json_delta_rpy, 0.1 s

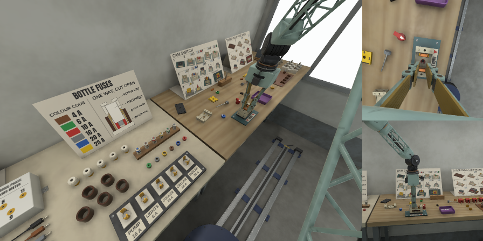R 774 76 83, 0 0 -100, -46 -89 0, 22. Base. Camera 55 238 602, 65 24 -72, 35 -94 0

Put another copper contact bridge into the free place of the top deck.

{"arm": {"position": {"x": -0.1, "y": 0.0, "z": -2.9}, "grip": 0.10}}
